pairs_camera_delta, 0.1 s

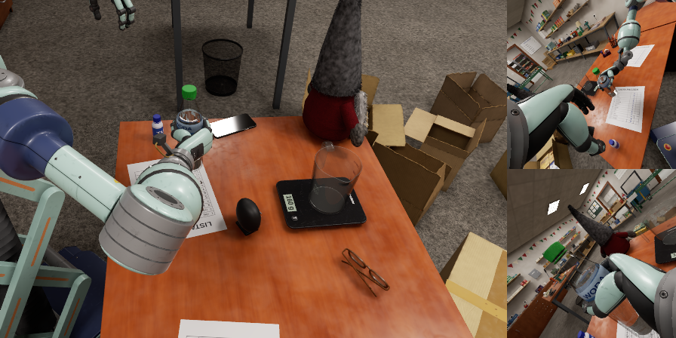R -162 -114 1016, -43 -54 72, 90 -23 37, 26, tips 15 25 123, 21 68 124, 4 63 124, -13 70 121. L -339 -356 1005, -8 71 70, -89 -36 26, 62, tips 15 -8 124, 24 -85 125, 6 -86 125, -10 -40 66. Camera 866, 9 -71 -70

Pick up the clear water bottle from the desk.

R: position x=-47 y=-15 z=+26 rotation rx=-0.1 ry=-3.6 rz=-3.5 grip=-15 thumb thumb_x=+2 thumb_y=+20 thumb_z=-4 index index_x=+0 index_y=-10 index_z=-2 middle middle_x=+1 middle_y=-8 middle_z=-3 ring ring_x=+0 ring_y=-3 ring_z=-1 | L: position x=-5 y=+9 z=+2 rotation rx=-0.7 ry=+5.2 rz=+5.3 grip=+1 thumb thumb_x=+0 thumb_y=+0 thumb_z=+0 index index_x=+0 index_y=+0 index_z=+0 middle middle_x=+0 middle_y=-1 middle_z=+0 ring ring_x=+0 ring_y=+0 ring_z=+0
